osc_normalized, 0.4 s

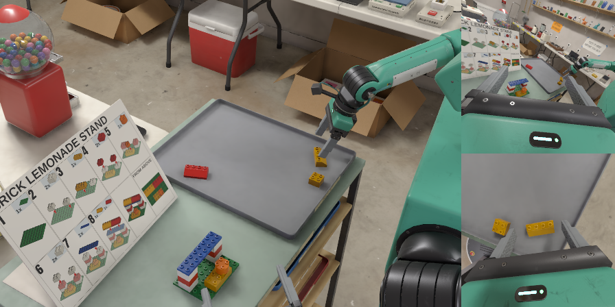R 423 -358 69, 32 16 -93, 43 -90 -1, 86. L 326 340 328, 63 -77 -7, -75 -63 21, 110. Camera 118 803 1029, 34 -68 -65, -89 -46 1

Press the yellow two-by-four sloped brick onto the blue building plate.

[-0.002, 0.001, -0.004, 0.000, 0.000, 0.000, -0.57, 0.000, 0.000, 0.000, 0.000, 0.000, 0.000, -1.00]
